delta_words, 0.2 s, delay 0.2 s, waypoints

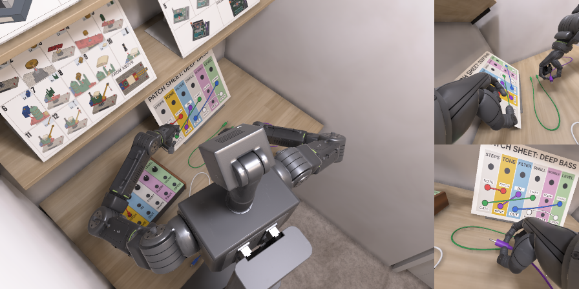R 98 1314 776, -38 89 -25, -56 0 83, 2, tips 16 28 90, 18 47 92, 5 38 52, -8 36 47, -19 35 43. L -96 1183 717, 30 95 12, -27 21 -94, 12, tips 14 -22 90, 14 -57 91, 5 -36 62, -9 -34 55, -18 -32 50. Base. Camera 2187, 5 86 51, 100 -6 0

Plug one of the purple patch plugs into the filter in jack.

R left 20 up 20 near 18 tipaway 5 ccw 10 tipright 6 close 2t501509496i499491495m500499501r500499500l500499501 L right 0 tipaway 0 open 1t501500500i500499500m500500500r500500500l500500500 B500501500
